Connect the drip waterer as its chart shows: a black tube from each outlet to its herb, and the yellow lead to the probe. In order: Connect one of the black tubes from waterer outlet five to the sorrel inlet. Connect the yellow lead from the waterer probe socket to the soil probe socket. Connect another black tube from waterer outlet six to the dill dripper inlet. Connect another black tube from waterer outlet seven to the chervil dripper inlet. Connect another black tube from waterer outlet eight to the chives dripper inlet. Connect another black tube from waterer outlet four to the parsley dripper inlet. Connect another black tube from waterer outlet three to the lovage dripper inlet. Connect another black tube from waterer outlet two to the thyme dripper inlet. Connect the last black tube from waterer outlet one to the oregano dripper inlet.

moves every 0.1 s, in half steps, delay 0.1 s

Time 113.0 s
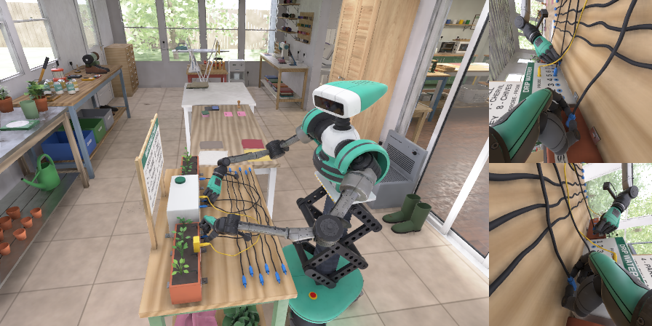C530 R454722529442580484520496402006t517532606i518561608m507544574r490540566l478539560e546680601 L460713457435576493511500401002t521466607i519443608m507455563r490457556l478458551e573668424

R500500500t500502500i500495500
Rt500501499i500497498
Rt501507496i502492495m500500497r500500498l501501498
Rt502513493i503488492r500500497
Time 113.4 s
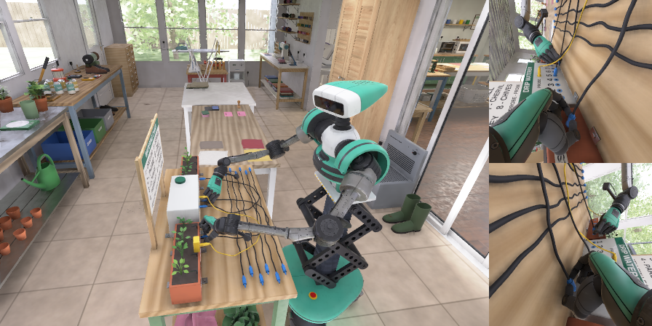C530 R454722529442580484520495402004t517532606i518558608m507544574r490540566l478539560e546680601 L460713457435576493511500401002t520466607i519443608m507455563r490457556l478458551e573668424

Rt501510495i502490494m500500497r500500497l501500497
R500498500t501507497i500492495m500500497r500500497l500500497
R502496501t501507496i498491494m500500497r500500497
R505480502496500500500t501504498i499494496m500500497r500500497l500500498
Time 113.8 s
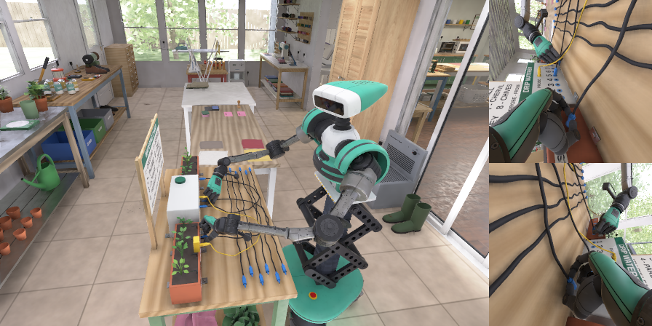C530 R454721529442580484520495402002t517534606i520558608m507544570r490540562l479540556e546679601 L460713457435576493511500401002t520466607i519443608m507455563r490457556l478458551e573668424

R510466502492500499500m500500497r500500497l501501498
R514456498488502497500m500500497l501501498
R515454491486502498500m500500497r500501497l500501498
R515456476476502496500
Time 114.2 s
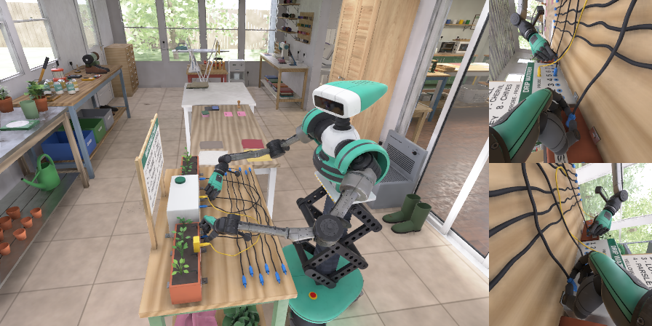C530 R456714529443579480519489402003t518534606i518558608m507544566r490540559l479541553e548680604 L460713457435576493511499401002t520466607i519443608m507455563r490457556l478458551e573668424

R514460465468504494500m500501498l500501498
R510466458466504493500
R506474459470504493500m500501498r499501499l500501499
R495486463477504496500
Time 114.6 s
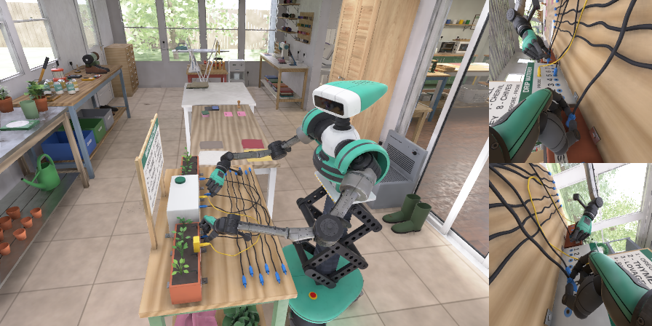C530 R459707521445576465516468407003t518534606i518558608m507545564r490541557l479542551e550683602 L460713457435576493511500401002t520466607i519443608m507455563r490457556l478458551e573668424

R489500466486502498500
R489504480r500502499
R494502493
hold
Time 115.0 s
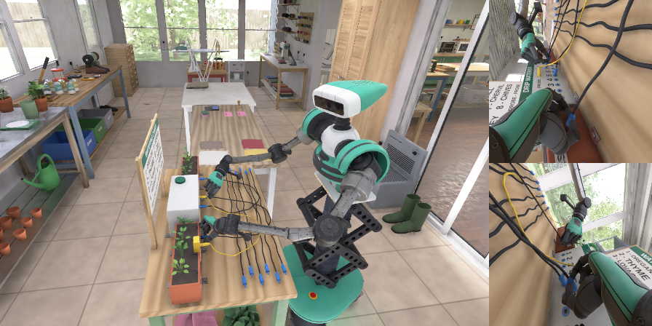C530 R457706515446573459514460410003t518534606i518558608m507545562r490543556l478542551e549684597 L460713457435576493511500401002t520466607i519443608m507455563r490457556l478458551e573668424

hold
hold
R499512502500496496500
R497526501500492491500
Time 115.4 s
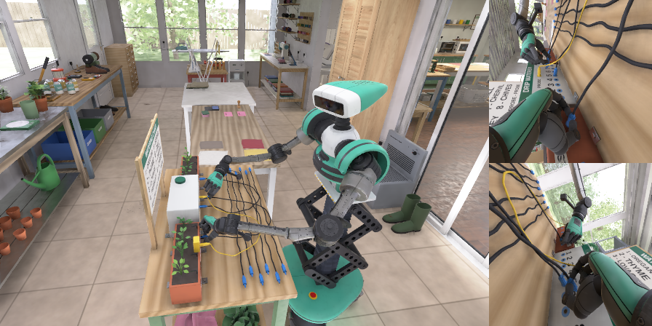C530 R457707516447574458515460410003t518534606i518558608m507545562r490543556l478542551e549684597 L460713457435576493511500401002t520466607i519443608m507455563r490457556l478458551e573668424

R496532500500490491500
R494530499501492492500
R494518499
R494508499
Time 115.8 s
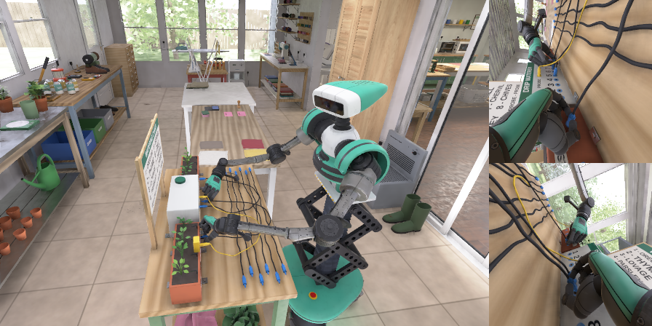C530 R456713515453577456517459410003t518534606i518558608m507545562r490543556l478542551e546682593 L460713457435576493511500401002t520466607i519443608m507455563r490457556l478458551e573668424

R494502499
R492500499
R492498499
R494500499
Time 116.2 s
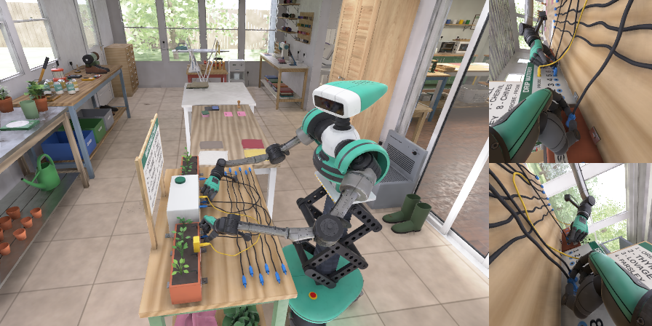C530 R455714515453577456517459410003t518534606i518558608m507545562r490543556l478542551e545681591 L460713457435576493511500401002t520466607i519443608m507455563r490457556l478458551e573668424

R494498499
R496500500499500502500
R494498499489502504500
R493498501481506507500t500506496i502492496
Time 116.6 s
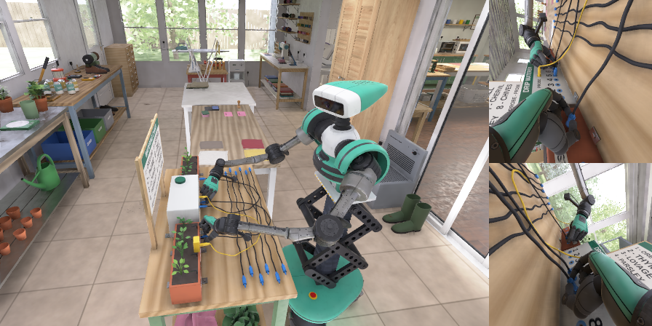C530 R454714515452575454517457411003t518534606i518558608m507545562r490543556l478542551e545682590 L460713457435576493511500401002t520466607i519443608m507455563r490457556l478458551e573668424

R493498501477508512500t500507496i502491496 Lt498475483i505523481
R492496503481510513500t499509495i502489494
R493496501502508514500t500510494i502488493
R492498499522506514500t499512493i502487492
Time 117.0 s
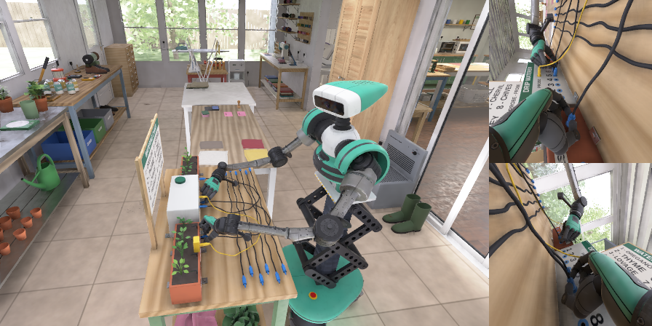C530 R453713515444567451516451415003t519534606i519558608m507545562r490543556l478542551e549686590 L460713457435576493511500401002t520466607i519443609m507455563r490457556l478458551e573668424

R494498499519504511500t500512493i502486492
R496496498
R498496499502500501500
R496496500
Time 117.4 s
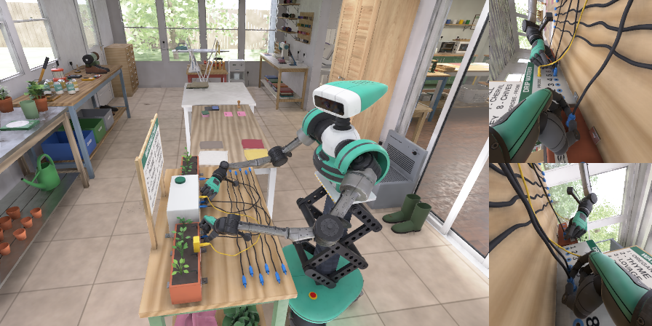C530 R452713515440568457517459410003t519534606i518558608m507545562r490543556l478542551e549685591 L460713457435576493511500401002t520466607i519443609m507455563r490457556l478458551e573668424

hold
Rt500515491i504483489
R493498501t501520487i505479485
R490498502i505479484
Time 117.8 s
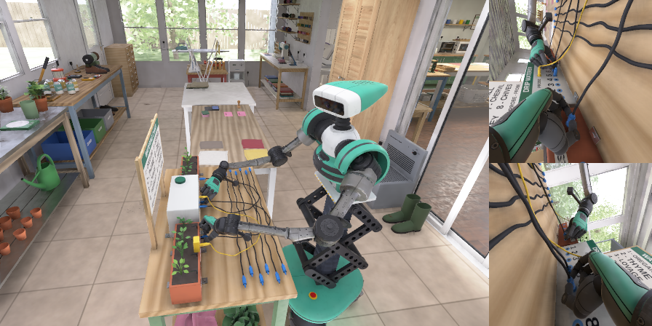C530 R452713515441568457517459410003t519534606i518558608m507545562r490543556l478542551e549685591 L460713457435576493511500401002t520466607i519443609m507455563r490457556l478458551e573668424

R489496504t501523485i505476483
R487498505
R485498504
R483498503
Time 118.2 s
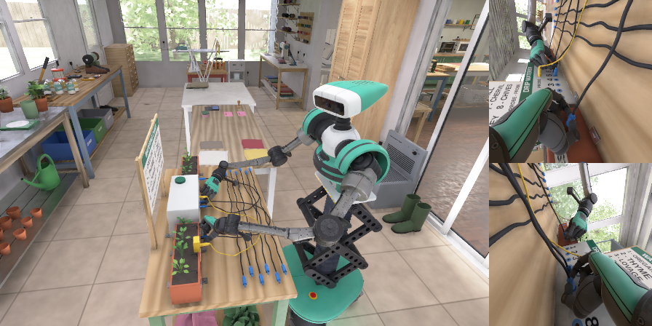C530 R452713515441568457518459410003t520534606i519558608m507545562r490543556l478542551e548685591 L460712457435576493511500401002t520466607i519443609m507455563r490457556l478458551e573668424

R483498503
R480498504
hold
R484498506
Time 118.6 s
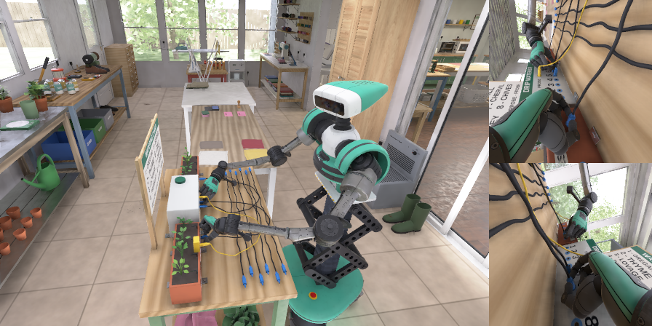C530 R451713514441568457518459410003t520534606i519558608m507545562r490543556l478542551e547684590 L460712457435576493511500401002t520466607i519443609m507455563r490457556l478458551e573668424

hold
R484498506
R482498505
hold
hold
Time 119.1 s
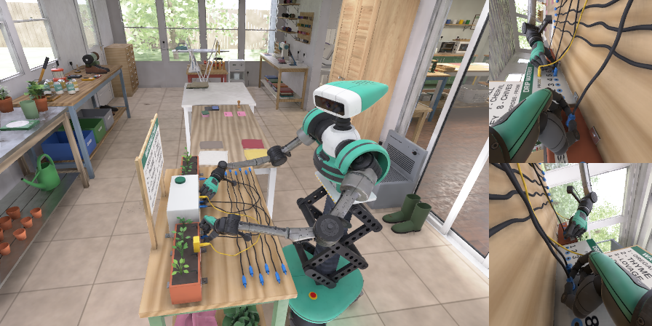C530 R450713514441568457518459410003t520534606i519558608m507545562r490543556l478542551e547684589 L460712457435576493511500401002t520466607i519443609m507455563r490457556l478458551e573668424

R482498505
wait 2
R492498503t500512494i502487493e495494506 Lt499487493i502514492
R502496501t499500500i500499500 L500498500t501500500i500501500
R502496501t500499500i500501500 Lt500501500i499499500
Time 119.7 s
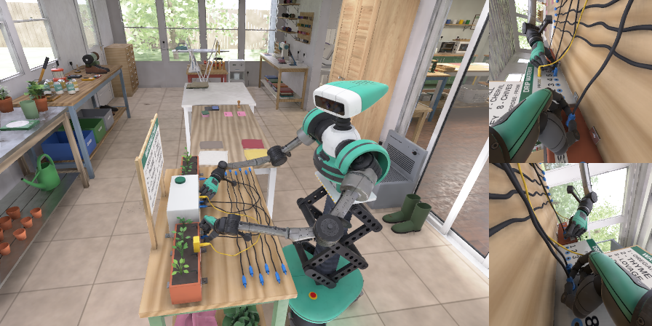C530 R451713514440568457518459410003t520534606i519558608m507545562r490543556l478542551e547684591 L460712457435576493511500401002t520467607i520443609m507455563r490457556l478458551e573667424

R502496501t500498500i500502500 L502498501500500500500t500502500i498498500
R504494502t500498500i500502500 L504498500t499502500i499497500
R509492504t500497500i500502499 L509492500t500503500i500497500
R517484512t499494501i499506499m500499504r500498504l501498502 L521480503t499506499i499492499m500501504r500501504l500502503
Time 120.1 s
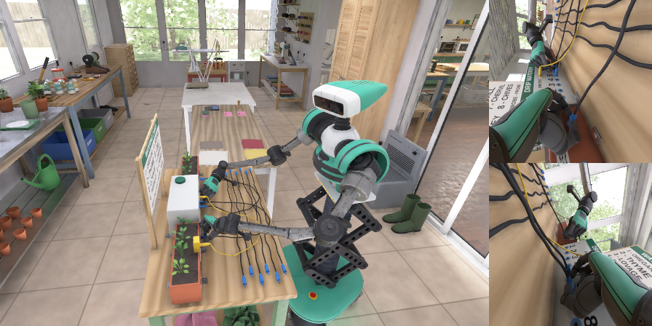C530 R451712515440568458517459410006t520532606i519560608m507545562r490543556l478542551e548684592 L461712457435576493511500401006t520469608i518440609m507455563r490457556l478458551e574667423

R524474520t498496500m500498507r500499503l500499503 L534466507t498503499i499494499m500501506l500501503
R534466537501506498500m500499508r500498507l501498505 L554446507m500500506r501503504l501502505
R541464554504516495500m499500506r500499504l500499504 L571428508m500500506r500501505l501500503e555466446
R538474570509532491500t499501500m499500505r500500504l500499502 L582422504m500500505r500501505l500500503e563456443
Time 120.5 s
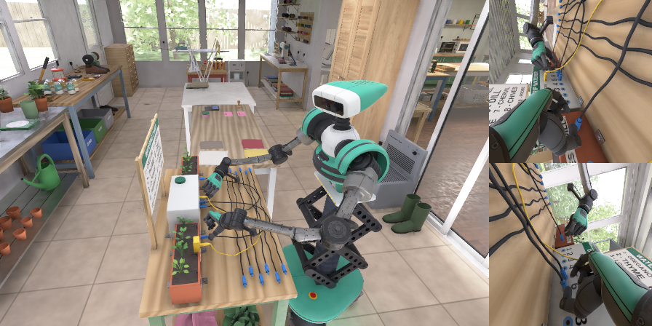C530 R456707521439569460514460410013t518527607i518566608m507544570r490541561l479540555e553686603 L469703458435576493511500401013t518473607i517434608m507456569r490460560l478460555e582663415

R531484578512546488500m500500503r500500502l500500502 L583428496501494498500m500500504r500500504l500500502
R524492581513554486500r500500502e550504558 L565454477501472498500
R521494584513556486500m500500501r500500502l500500502e551518532 L545480459502450496500r500500502l500500501
R518498587513556486500r500500502e550526512 L534498445503440497500r500500501l500500501
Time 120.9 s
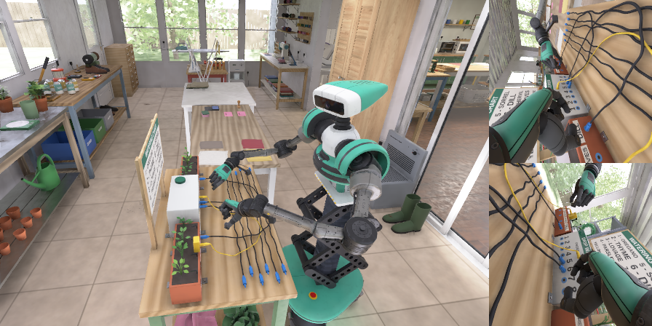C530 R463703538436576486481468407012t518528607i518566608m506544574r490541564l478540558e563686616 L484691455437576484524500403013t518473607i517434608m507456574r490460565l478460558e596654406

R516500591513558486500r500499501e544528500 L533504438503438499500
R516502591513558486500r500499501l501500501e539526491 L532504435503436499500
R516506591515558487500e531522485 L530506434503436499500l501501501
R516510591515558487500 L528506434503434499500
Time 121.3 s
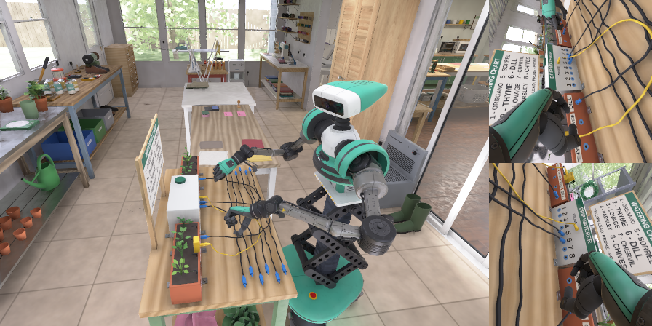C530 R467703557444581517444478420012t518528607i518566608m506543574r490540566l479539559e572691616 L491692441450577461563501423013t518473607i517434608m507456574r490460566l478460558e604650402

R515514593516558485500 L528510434503434499500
R513516592516556485500 L525514436503434499500
R512518589516556485500 L524524438503436499500
R514520585514554484500 L525550435503438499500
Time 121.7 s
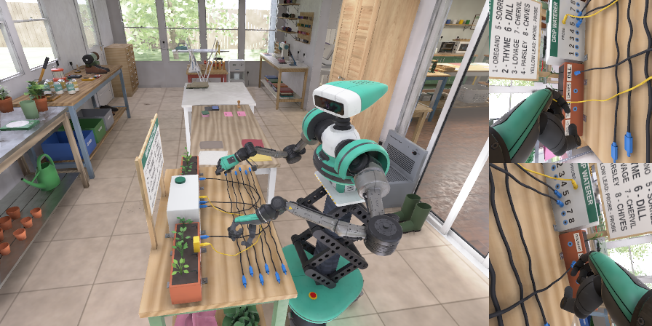C530 R471706577464582544416491447012t518528607i518566608m506543574r490540566l479540559e574693613 L497694427473579445591502459013t518473607i517434608m507456574r490460566l479461559e606652403

R513518578513550486500 L529574432502444496500
R509516561509538489500 L525574445502456496500
R506512540508526493500 L516556465501470498500
R502508519 L507530484498484499500
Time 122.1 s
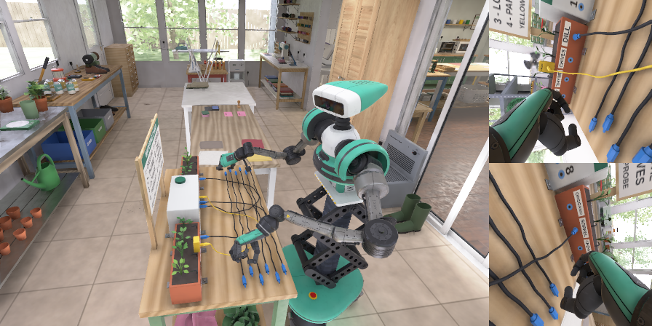C530 R474709592486580558403501475012t518528607i518566608m506543574r490540566l479540559e573694611 L503707415494580440600502493013t518473607i517434608m507456574r490460566l479461559e605657404

R501506507 L502514495498494499500
hold
hold
hold
